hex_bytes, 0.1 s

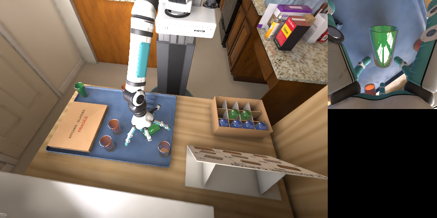R -75 716 337, 14 97 -18, -29 -13 -95, 158, tips 0 -118 127, 111 -36 129, 24 33 147, -69 95 129, -39 -13 147. Base. Camera 1552, 1 83 56, 100 -2 0

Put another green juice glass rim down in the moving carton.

7FA8047FC800800800000800800800800800800800800800800800800800800800800800800
